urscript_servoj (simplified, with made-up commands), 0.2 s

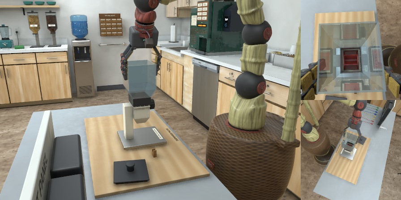R joints -14 -1 20 87 -22 80 108, 538 25 298, 1 -38 -93, -100 -3 0, 105. Torso joints 98. Camera 744 945 496, -24 -92 -31, -97 26 -1
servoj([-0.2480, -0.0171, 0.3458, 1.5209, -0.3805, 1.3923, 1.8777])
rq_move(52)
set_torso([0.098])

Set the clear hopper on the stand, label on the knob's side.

servoj([-0.2477, -0.0167, 0.3478, 1.5229, -0.3815, 1.3873, 1.8794])
rq_move(66)
